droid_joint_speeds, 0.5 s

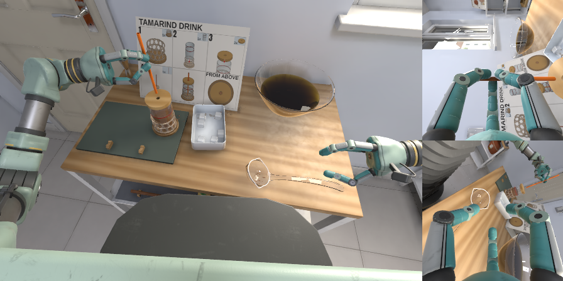R joints 9 76 -28 103 164 -73 -14, 365 -284 165, 8 92 -38, 88 12 46, 55, tips 0 -35 147, 31 18 147, -31 18 147. L joints 34 38 -11 86 144 -81 -10, 565 203 300, 30 -95 0, -48 -15 -87, 10, tips 0 13 146, 11 -5 146, -12 -7 147. Torso joints 405. Base. Head 3 56. Camera 96 3 628, 56 3 -83, 5 -100 0

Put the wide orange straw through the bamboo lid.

[0.00, 0.00, 0.00, 0.00, 0.00, 0.00, 0.00, 0.62, 0.000, 0.000, 0.000, 0.000, 0.000, 0.000, 0.000, 0.000, 0.000, 0.00, 0.00, 0.00, -0.01, 0.00, 0.00, -0.01, 1.00, 0.000, 0.000, 0.000, 0.000, 0.000, 0.000, 0.000, 0.000, 0.000, 0.000, 0.000, 0.000, 0.000, 0.00, 0.00]
